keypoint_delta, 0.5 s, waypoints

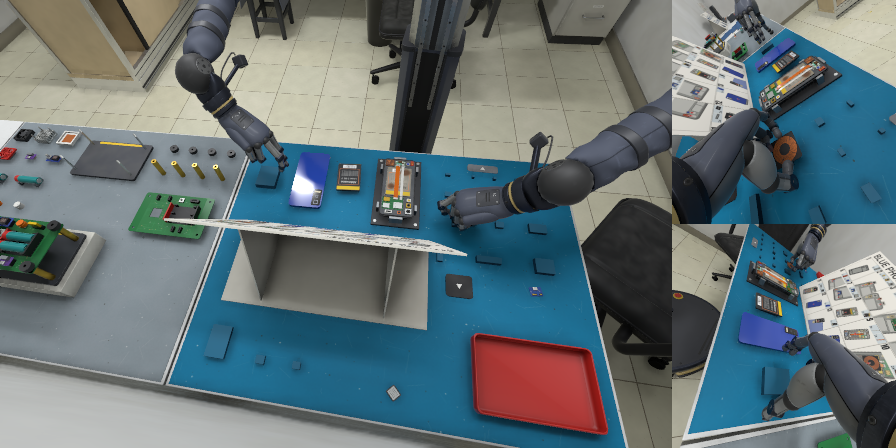R -203 587 527, 1 100 0, 84 -1 -55, 94, tips 15 -8 124, 24 101 126, 6 102 125, -10 40 66, -21 39 60. L 245 624 362, 2 99 11, 98 0 -18, 24, tips 17 -20 107, 17 -73 107, 6 -45 63, -10 -43 56, -22 -42 51. Base. Camera 649, -5 87 49, 100 5 0

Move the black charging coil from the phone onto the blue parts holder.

R499500500497500502505500498t500499500i500500500r500500500l500500500 L500522500484499503515499498t501492497i502509497r500500500l501501500 B500500500
